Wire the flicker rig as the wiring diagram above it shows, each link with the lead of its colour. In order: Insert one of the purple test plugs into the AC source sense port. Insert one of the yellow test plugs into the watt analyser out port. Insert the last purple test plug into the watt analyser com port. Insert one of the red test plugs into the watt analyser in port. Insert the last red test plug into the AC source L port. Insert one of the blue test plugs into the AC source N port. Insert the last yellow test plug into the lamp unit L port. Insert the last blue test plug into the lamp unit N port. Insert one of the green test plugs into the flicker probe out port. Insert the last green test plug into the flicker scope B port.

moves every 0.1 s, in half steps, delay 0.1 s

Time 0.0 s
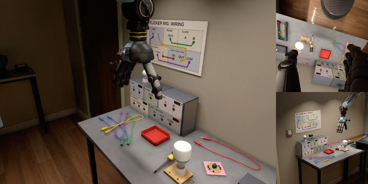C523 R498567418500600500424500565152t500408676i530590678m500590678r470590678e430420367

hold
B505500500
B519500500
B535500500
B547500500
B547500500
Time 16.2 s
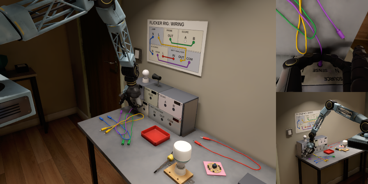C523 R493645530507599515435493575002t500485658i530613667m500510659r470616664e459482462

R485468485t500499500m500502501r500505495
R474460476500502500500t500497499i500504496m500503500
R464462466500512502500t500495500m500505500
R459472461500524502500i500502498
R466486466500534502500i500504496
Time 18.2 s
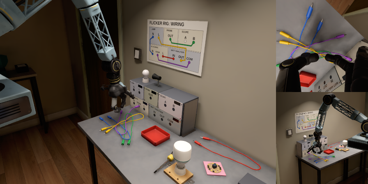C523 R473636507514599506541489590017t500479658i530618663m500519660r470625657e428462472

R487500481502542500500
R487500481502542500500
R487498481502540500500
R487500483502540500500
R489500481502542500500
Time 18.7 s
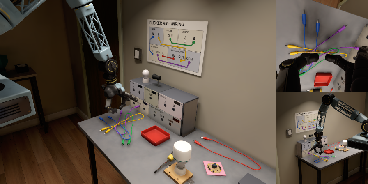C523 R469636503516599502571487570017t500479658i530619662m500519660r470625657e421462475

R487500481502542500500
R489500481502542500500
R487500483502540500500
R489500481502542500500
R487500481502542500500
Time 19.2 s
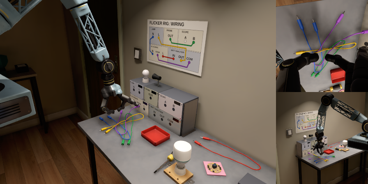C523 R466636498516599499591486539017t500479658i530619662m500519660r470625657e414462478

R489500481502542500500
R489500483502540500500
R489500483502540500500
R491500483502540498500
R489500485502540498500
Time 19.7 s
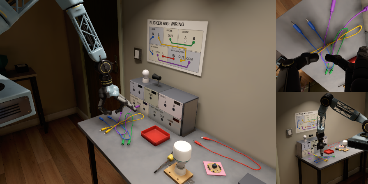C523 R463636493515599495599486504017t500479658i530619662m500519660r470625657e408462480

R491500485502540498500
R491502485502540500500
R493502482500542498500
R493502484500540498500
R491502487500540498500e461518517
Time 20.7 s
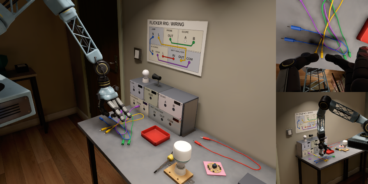C523 R459637486511599488577484438017t500479658i530619662m500519660r470625657e393469486

R493502486502540498500
R493502486502538498500
R495502486500536498500
R497502488500532498500
R495502490500526498500
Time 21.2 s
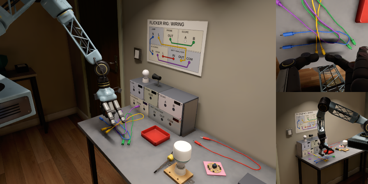C523 R457637483508599485552483416017t500479658i530619662m500519660r470625657e388472489

R497500492500518498500
R498500494500512500500
hold
hold
hold
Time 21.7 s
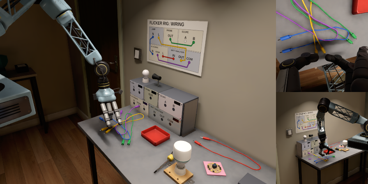C523 R457637482507599484541483410017t500479658i530619662m500519660r470625657e387474490

R500500500
hold
R502504500
R502512498500498500500
R506528494502494500500
R509546489502490500500
R513558487502490500500
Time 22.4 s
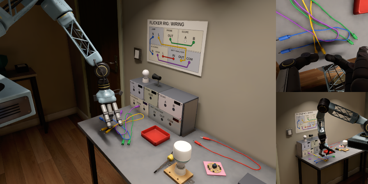C523 R457640481507599485543483411017t500479658i530619662m500519660r470625657e389475490

R509562489502492502500e551536508
R506552494e543532507
R502538498502498500500
R500522500t500503500m500496500
R500512500t500505500m500495500
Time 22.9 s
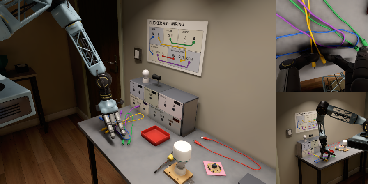C523 R459653479507599486548484413017t500479658i530619662m500519660r470625657e400483492

R500506500m500495500
R500506500t500503501m500495500
Rt500503501m500495500
R500506498m500495500
R500506498t500503501m500500499
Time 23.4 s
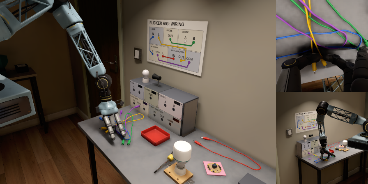C523 R459654480507599487548485413005t500484657i530619662m500513660r470625657e401483492

Rt500499500m500499499
R498500498t500501499i500505496m500494497r500498502
R500496498i500503497r500497503
R500486498i500502498m500495498r500496504
R500472498t500502499i500500499m500496498r500495505
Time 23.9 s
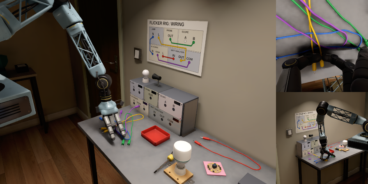C523 R459654480507599487548485413000t500486657i530620661m500509659r470623658e401483492

R500460500t500503499i500501499m500495497r500494505
R500458500t500504499i500501499m500494497
R500466500i500501500m500493497r500496503
R500476500t500504498i500499500m500493496r500495503
R500486500t500505498i500499501m500491496r500494504
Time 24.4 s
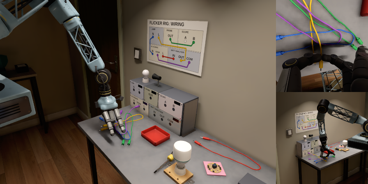C523 R459646480508599487548485413000t500486657i530615665m500508659r470616664e397477490

R500494500t500506497i500495503m500491495r500493505
Ri500493505m500490494r500492505
Rt500507496i500497502m500489493r500493504
hold
Rt500508496i500504497m500487493r500494503
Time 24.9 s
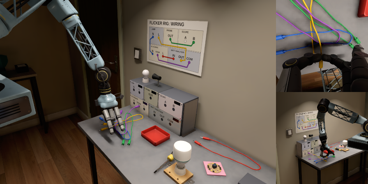C523 R459644480508599487548485413000t500486657i530606672m500507660r470606671e396476490

R502498498498496500500m500487492r500493503
R504496498500492500500t500509496i500502499m500486492r500493503
R508492495500486502500
R512488493500480502500t500510494i500503498m500485490r500497502
R518482493500470502500m500484490
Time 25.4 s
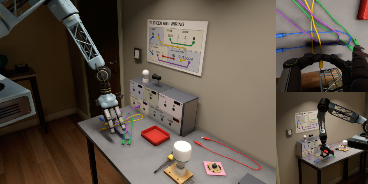C523 R460643479508599487554485417000t500487658i530607671m500507660r470597675e397475489

R520478493500464502500t500511493m500482488
R523476490500460502500t500512493r500501500
R523478488500460502500i500504497m500481487r500502499
R523476488500460502500t500513492r500503498e546464467
R523476488500460504500i500505496m500479486r500504498e546464465
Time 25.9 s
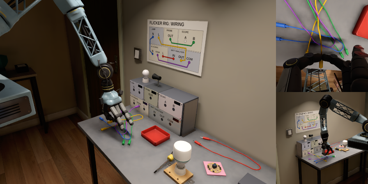C523 R465638477511599490577486438000t500487658i530606672m500507660r470597675e407467483

R523476490500458504500i500506496m500479485r500504498e548464463
R523476488500458502500t500514491m500478485e547466461
R523476490502458502500m500477484r500502499e547464459
R523476488500460502500e547468459
R523476490500460504500t500515490m500476483r500500499e547468457
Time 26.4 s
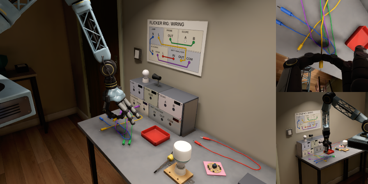C523 R471632474511599495595488470000t500487658i530610669m500507661r470601673e418458473

R525476488500460504500e545472457
R525478490502458504500t500516489i500500499m500475481r500499501
R525480490500458502500
R528484492500460502500t500517488m500473480r500498502
R528488492500460502500i500502498r500497501
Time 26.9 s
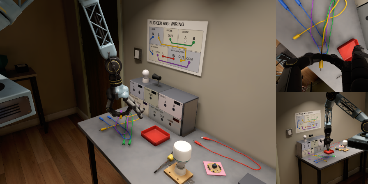C523 R477627472511599499599489506000t500487658i530606671m500507661r470601673e429451462

R530490492500460502500
R532492494500458502500t500518487i500504497m500472478r500498501
R532496498498458502500
R534500498498458502500t500519487i500505497m500471477r500498501
R534502498498460502500
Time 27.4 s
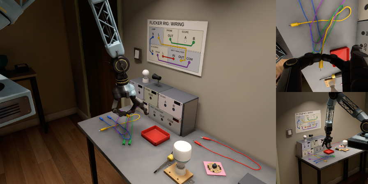C523 R485625471509600502591491541000t500487658i530603673m500507661r470598675e439449454

R536502495500460502500
R534504496498458502500i500502499m500470477r500498501
R536504497498458502500
R534504500498458502500
R536502497500460500500
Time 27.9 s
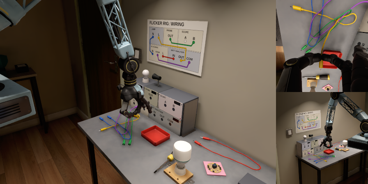C523 R493626470506600503571494570000t500488658i530608671m500507661r470595676e448450447

R534504496500460500500
R534504498498460500500
R532506502498458502500
R530508504498458502500
R528510502498460500500
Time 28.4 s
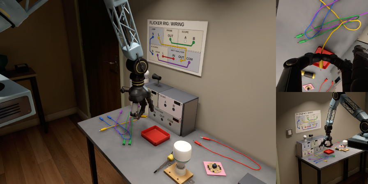C523 R502627470504600504541495591000t500488658i530608670m500507661r470594676e457453441

R526514506500460500500
R523516510500460500500
R523518510498460500500
R519522511498460498500
R517524515498460498500
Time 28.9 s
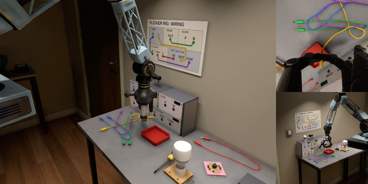C523 R508631471502600503507497600000t500488658i530608670m500507661r470594676e464458437

R517524515500462498500e518528503
R517524515500462500500
R515524515498460500500
R517522515498460498500
R517524517498460498500
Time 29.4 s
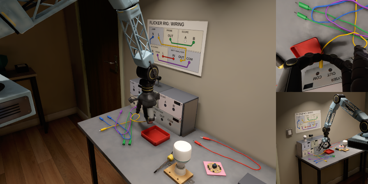C523 R512637475502600502473498596000t500488658i530608670m500507661r470594676e470465437

R517524517500462498500
R515526515498462500500
R517524515498464498500
R523526520500470498500
R528528524500480498500
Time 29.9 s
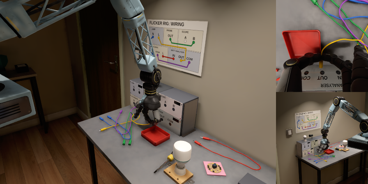C523 R517643479502600501443500582000t500488658i530608670m500507661r470594676e475473437

R527526518
R519516515t500517489i500499501m500474481r500498501
R509506507t500514491i500497502m500478485r500494502
Rt500510494m500483490
R500500500i500499500m500484490r500499500
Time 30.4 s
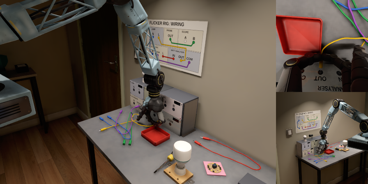C523 R522647483502600502438500579000t500488659i530606672m500507661r470591678e478480438

Ri500501499r500503499
hold
R500498500500498502500
R502498502498498504500
R506496504496500504500i500506496r500502499
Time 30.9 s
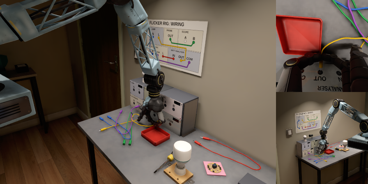C523 R522647483502600502438500578000t500487659i530602674m500507661r470592677e478480438

R508496503496500504500
R506498504
R506502504498500502500
R506506506
R507508508500500498500
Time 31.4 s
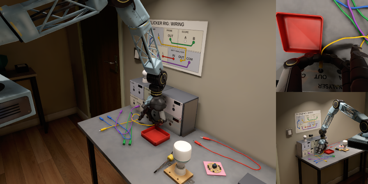C523 R523647484499600499438500578000t500487659i530603674m500507661r470594676e479482437

R506506506504500496500
R506504506504500496500t500511493m500483489
R506502504504500496500t500513492m500480486
R504496506t500515491m500477484
R504490506504498496500t500517489m500475481
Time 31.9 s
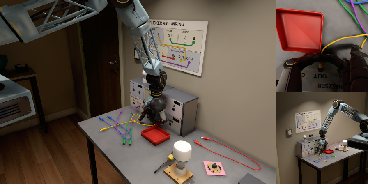C523 R524648485502600501438500578000t500487659i530603674m500507661r470594676e479483438

R504486506506498494500t500518487m500472478
R507484508508498493500t500520486m500470476
R509486509506498494500t500519486m500470477
R511488507506496494500t500520486m500470476r500501500
R513488509507496491500t500521485m500469475
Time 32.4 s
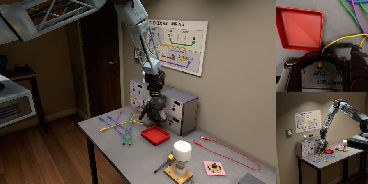C523 R524646485505600505437500577000t500488659i530603674m500507662r470594676e478480437

R515488511507496491500
R515488511507498491500
R517486515505498492500
R519482517
R519484515
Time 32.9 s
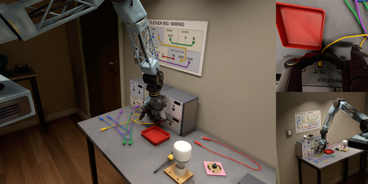C523 R526645486510599508435500576000t500488660i530603674m500508662r470595676e477479437

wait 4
R513492511
R513494511
R513496511
R513498511
R513502511
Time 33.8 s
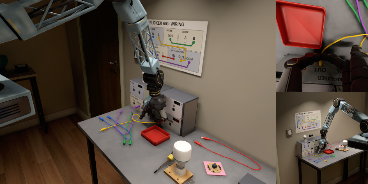C523 R526645486510599508435500576000t500488660i530603674m500508662r470595676e477478437

hold
R509500507
R504498504
R502498502
R500498500
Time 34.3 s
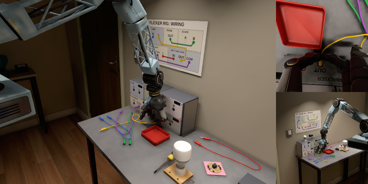C523 R526645486511599509435500576000t500488660i530603674m500508662r470595676e477478437

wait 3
R502498502t500515488i500510494m500477482r500507496
Rt500503495i500517488m500494492r500517491
Rt500494498i500515489m500508498r500521487
R498490500t500493498i500515487m500510498r500518488
R494482496t500500499m500503500r500513490
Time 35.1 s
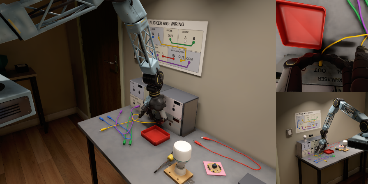C523 R526645486511599509435500576000t500487658i530615665m500509660r470610668e477478437

R485470489t500499500i500507494m500502501r500510492
R475462484t500497500m500503500
R453460493500494502500t500495500m500505500
R432470509500488506500
R420482538501480508500
